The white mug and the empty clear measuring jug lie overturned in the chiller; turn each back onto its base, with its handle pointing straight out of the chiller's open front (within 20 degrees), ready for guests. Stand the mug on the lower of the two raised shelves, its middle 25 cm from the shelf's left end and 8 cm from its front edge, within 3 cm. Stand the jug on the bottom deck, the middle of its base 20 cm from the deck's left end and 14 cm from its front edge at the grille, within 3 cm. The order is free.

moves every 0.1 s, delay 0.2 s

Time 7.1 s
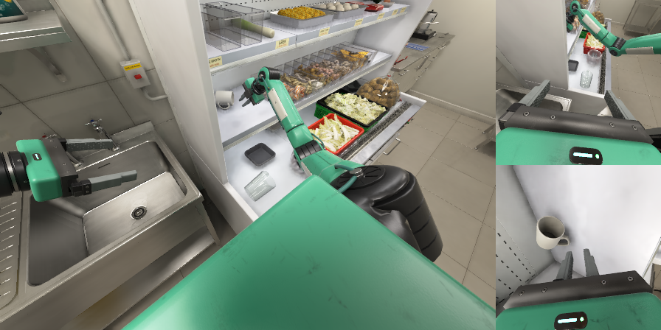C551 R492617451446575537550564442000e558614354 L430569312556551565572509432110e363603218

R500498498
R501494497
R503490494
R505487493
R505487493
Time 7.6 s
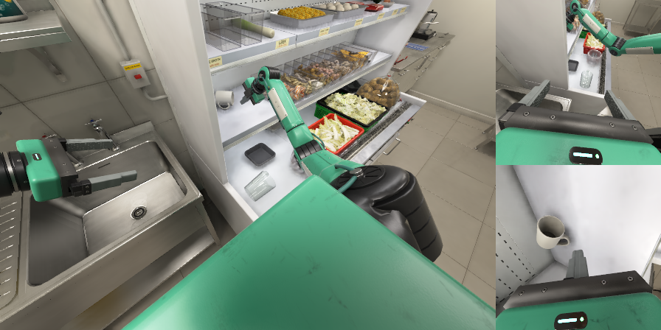C551 R492615450446575537550564442000e559614354 L430569312556551565572509432110e363603218

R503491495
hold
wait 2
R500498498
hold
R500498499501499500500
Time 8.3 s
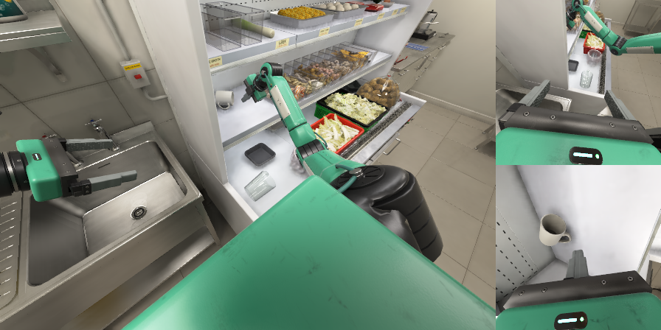C551 R493612448446575537550564442000e560613354 L430569312556551565572509432110e363603218

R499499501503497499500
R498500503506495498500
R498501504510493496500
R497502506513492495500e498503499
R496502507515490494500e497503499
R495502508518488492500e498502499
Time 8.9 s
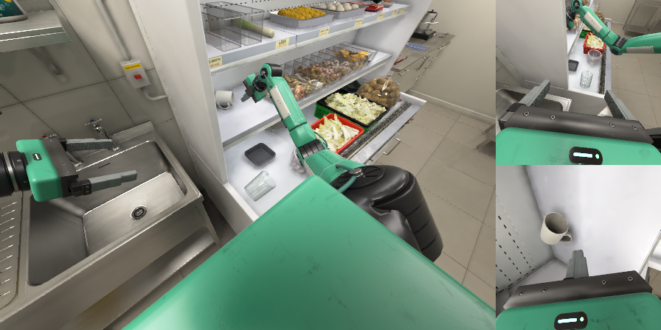C551 R493613450446574540557568454000e561614354 L430569312556551565572509432110e363603218

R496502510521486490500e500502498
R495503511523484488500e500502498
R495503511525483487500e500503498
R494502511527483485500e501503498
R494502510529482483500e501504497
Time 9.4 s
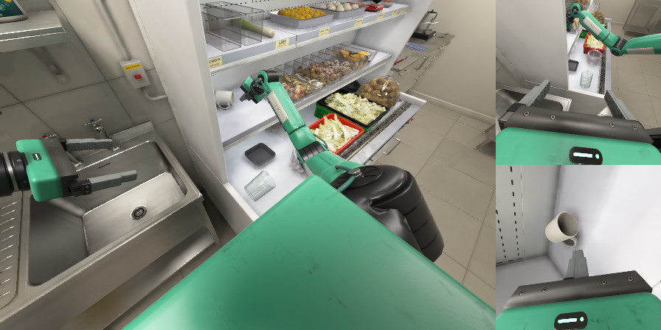C551 R490615456446566552576565495000e562615353 L430569312556551565572509432110e363603218

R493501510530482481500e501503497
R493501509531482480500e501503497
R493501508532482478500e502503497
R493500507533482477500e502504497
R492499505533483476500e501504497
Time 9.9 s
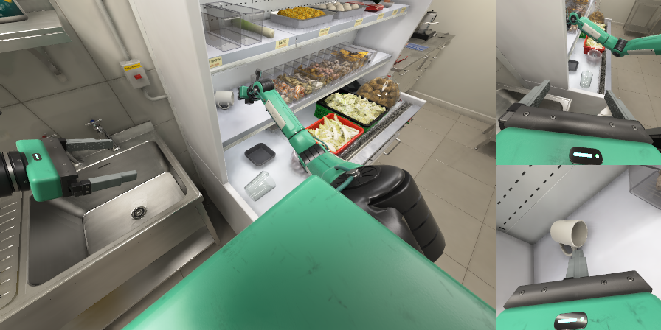C551 R486616462446552566584525548000e564617351 L430569312556551565572509432110e363603218

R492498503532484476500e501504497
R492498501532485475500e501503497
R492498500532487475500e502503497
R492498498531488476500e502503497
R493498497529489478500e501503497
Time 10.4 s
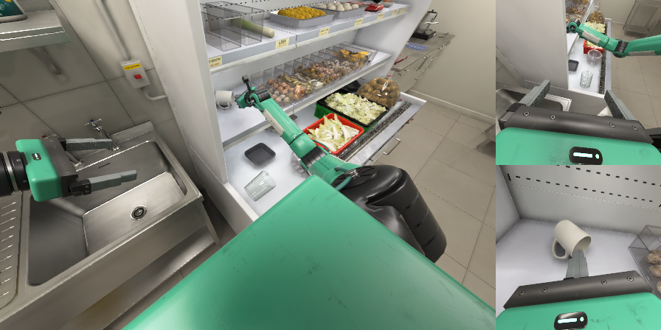C551 R482616465444533576561455565000e566619349 L430569312556551565572509432110e363603218

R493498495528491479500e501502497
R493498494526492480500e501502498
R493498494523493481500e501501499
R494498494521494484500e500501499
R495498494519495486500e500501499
